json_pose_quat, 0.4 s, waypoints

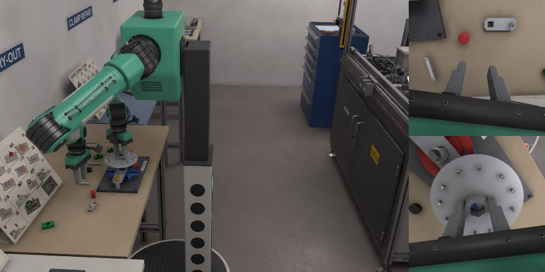R 215 46 118, 0 -1 -100, -86 51 -1, 35. L 337 223 101, -1 0 -100, 26 96 0, 34. Base. Camera -230 1693 1009, 4 -90 -43, -100 -5 1
{"right": {"position": [0.215, 0.046, 0.118], "rotation": [0.001, 0.493, -0.870, 0.004], "gripper": 0.035}, "left": {"position": [0.337, 0.223, 0.101], "rotation": [0.003, -0.132, -0.991, 0.001], "gripper": 0.034}, "base": [0.000, 0.000, 0.000]}

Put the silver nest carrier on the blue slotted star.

{"right": {"position": [0.216, 0.045, 0.100], "rotation": [0.002, 0.492, -0.870, 0.003], "gripper": 0.025}, "left": {"position": [0.378, 0.150, 0.088], "gripper": 0.042}, "base": [0.001, 0.000, 0.000]}
